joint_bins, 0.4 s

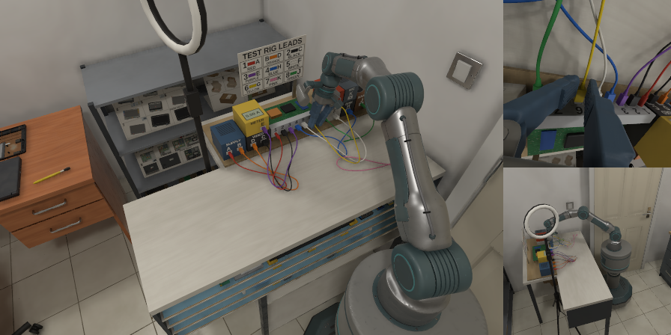R joints 18 47 66 16 72 -21, 687 -140 64, 2 27 -96, 4 96 28, 14. Torso joints 90. Base. Camera -95 472 873, 63 -27 -73, -45 -89 -6

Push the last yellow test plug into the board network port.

130 127 131 131 129 125 1 128 128 128 128
